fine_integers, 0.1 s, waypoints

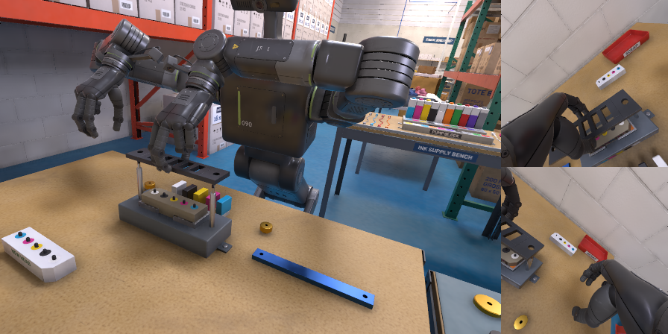R 455 -241 967, 0 0 -100, 100 -1 0, 48, tips 15 15 124, 24 78 125, 6 79 125, -10 40 66, -22 39 60. L 486 -7 955, 1 0 -100, -100 1 -1, 44, tips 15 -18 124, 24 -77 125, 6 -77 125, -10 -42 56, -22 -41 51. Base. Camera 884 333 1161, -84 -38 -38, -44 89 9
45456,-24113,96668,-22357,-22049,-2,4835,1482,1518,12404,2401,7849,12545,647,7856,12541,-1005,4004,6603,-2161,3876,5960,48590,-678,95514,-22012,22336,-30,4392,1488,-1800,12438,2390,-7679,12536,592,-7705,12476,-963,-4203,5614,-2166,-4145,5104,0,0,0

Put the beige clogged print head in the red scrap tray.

45476,-19640,96668,-22343,-22071,27,5576,1484,1141,12404,2401,8226,12546,647,8227,12541,-1007,4008,6594,-2123,3884,5888,48157,2455,95514,-21958,22295,-174,2975,1799,-5178,11424,2249,-5838,12144,539,-6068,11982,-972,-4220,5595,-2130,-4148,5096,39,21,5
